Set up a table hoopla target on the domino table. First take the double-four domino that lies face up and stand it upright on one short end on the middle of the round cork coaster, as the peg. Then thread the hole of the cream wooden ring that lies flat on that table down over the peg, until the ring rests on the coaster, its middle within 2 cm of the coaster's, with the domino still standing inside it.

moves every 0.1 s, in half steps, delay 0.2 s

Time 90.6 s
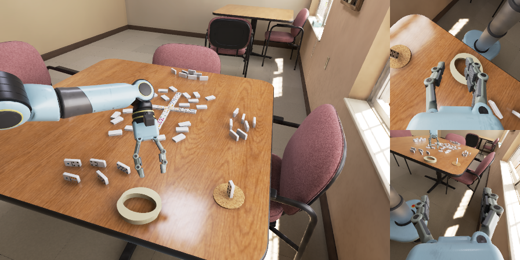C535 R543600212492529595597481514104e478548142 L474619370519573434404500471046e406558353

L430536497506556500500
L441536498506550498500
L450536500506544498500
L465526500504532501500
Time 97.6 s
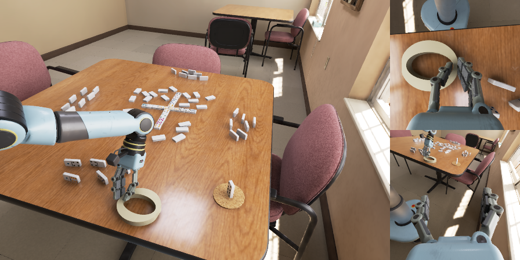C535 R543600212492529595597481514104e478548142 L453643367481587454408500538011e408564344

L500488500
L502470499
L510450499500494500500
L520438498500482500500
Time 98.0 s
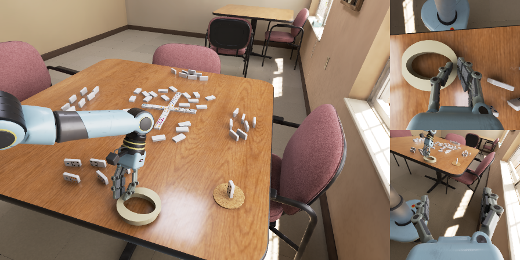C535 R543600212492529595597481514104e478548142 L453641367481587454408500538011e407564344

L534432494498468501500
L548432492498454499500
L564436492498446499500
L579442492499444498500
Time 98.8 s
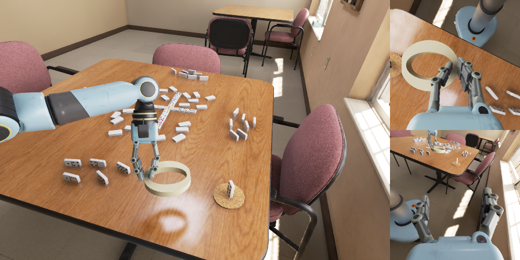C535 R543600212492529595597481514104e478548142 L475616365509587451402499481011e404562347

L607486490501438498500
L608494492501438498500
L608502492501438498500
L608512492501438498500
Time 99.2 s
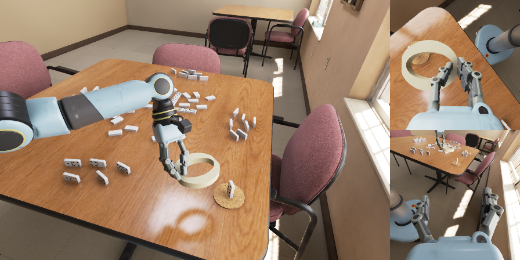C535 R543600212492529595597481514104e478548142 L498612363529587460420499440011e412564343

L600520492501440498500
L588528493504446499500
L574534495504452499500
L559540495502456499500
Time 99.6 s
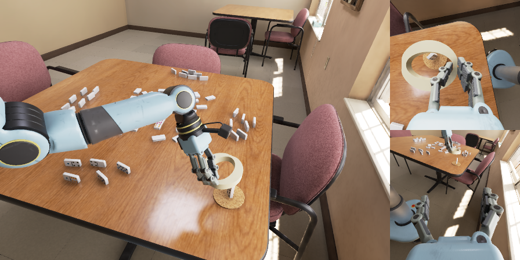C535 R543600212492529595597481514104e478548142 L520616361544586475453499412011e424564335

L539532497501468498500
L516516499
L502504499502496499500
hold
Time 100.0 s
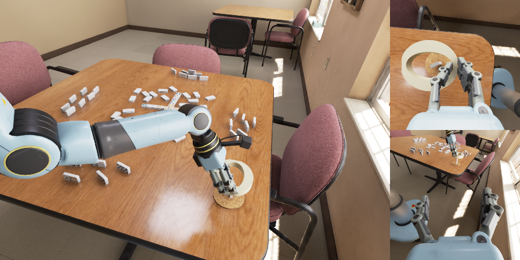C535 R543600212492529595597481514104e478548142 L531623361549586488478499403011e433564328

L498500501
L500510500
L499530498496500501500
L499544498
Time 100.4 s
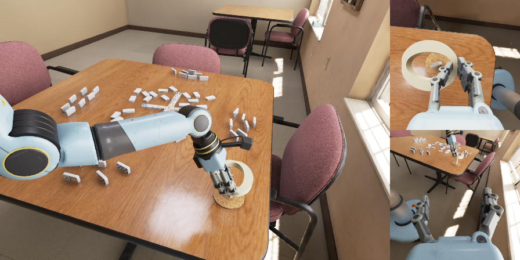C535 R543600212492529595597481514104e478548142 L531623361549587489478500402011e433564327

L498546501496500501500
L498542499
L498538499
L498534499
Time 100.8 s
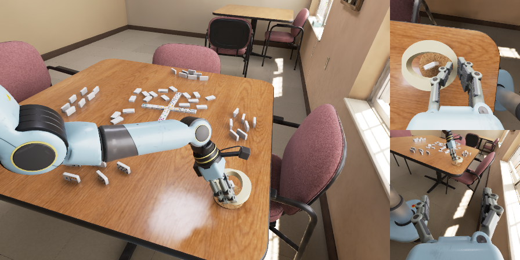C535 R543600212492529595597481514104e478548142 L531632360548587486478496402011e436562329

L498528501
L500520500
L500518500
L500512500
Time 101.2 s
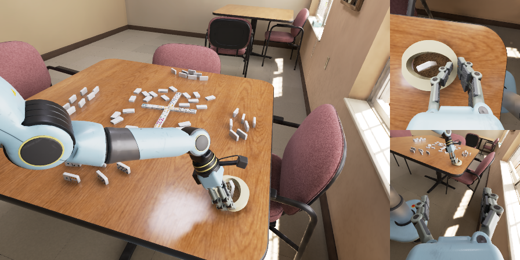C535 R543600212492529595597481514104e478548142 L530639360548587486479496402011e438560330

hold
hold
L498502501501502502514
hold
hold
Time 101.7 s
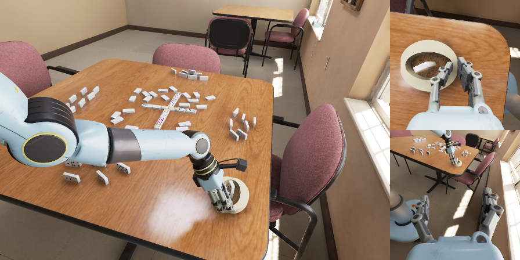C535 R543600212492529595597481514104e478548142 L531641360548587486479497402011e440559331

hold
L499496498
L499480498
L498462499
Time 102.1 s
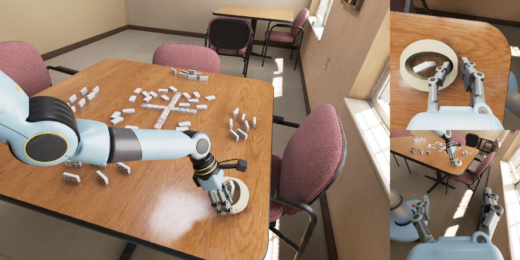C535 R543600212492529595597481514104e478548142 L530641361547587486478497403025e440559331

L494442500500498500500
L489434497
L481434493
L478442490
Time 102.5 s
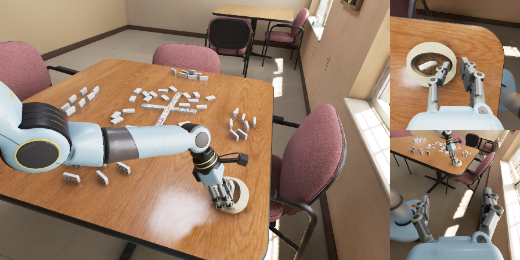C535 R543600212492529595597481514104e478548142 L530634360547587487478497402025e436562329

L483466492
L494488495
L499500498
hold
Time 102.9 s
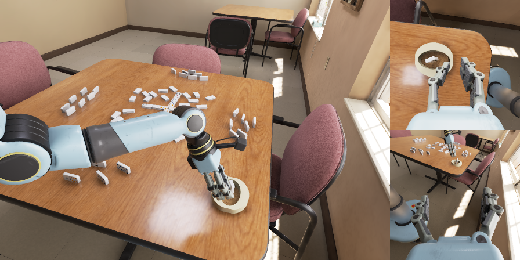C535 R543600212492529595597481514104e478548142 L526622358548587487478497402025e429565326

L496496501500500500540
L483478499500500500540
L468458497500500500540
L449450496500500500540
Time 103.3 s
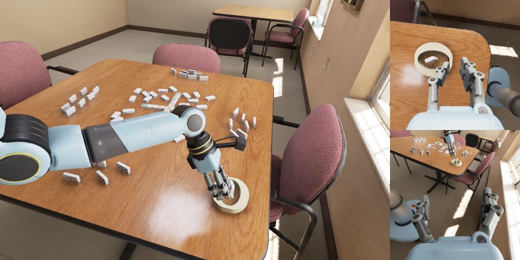C535 R543600212492529595597481514104e478548142 L526622358547587486478497402025e429566326

L436456495498500501540
L432464495498500501540
L434470496500500500533
L440476494
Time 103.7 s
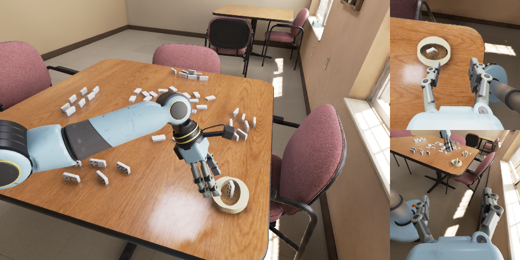C535 R543600212492529595597481514104e478548142 L516613357547587487479497402071e419569326

L448482494
L470490496
L489496499498502501500
hold
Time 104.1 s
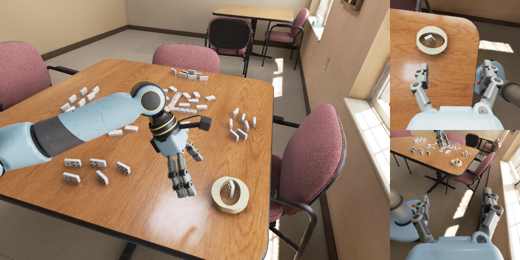C535 R543600212492529595597481514104e478548142 L504608356548587487479497402104e406570327

hold
L500500500
hold
hold
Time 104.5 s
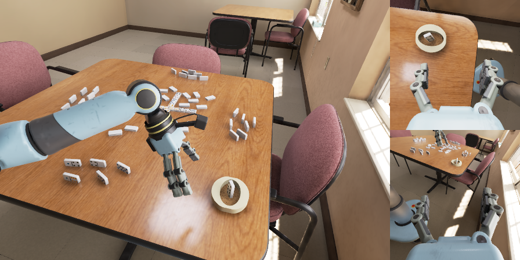C535 R543600212492529595597481514104e478548142 L503607356547587486478496403104e405570328

hold
hold
hold
hold
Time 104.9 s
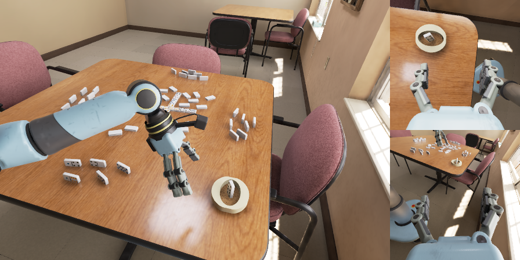C535 R543600212492529595597481514104e478548142 L503608356547587486478496403104e405570328

hold
hold
hold
hold
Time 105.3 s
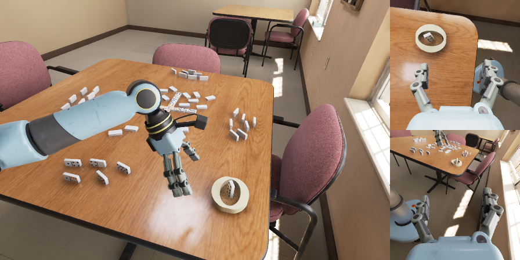C535 R543600212492529595597481514104e478548142 L503607356547587486478496403104e405570328

done
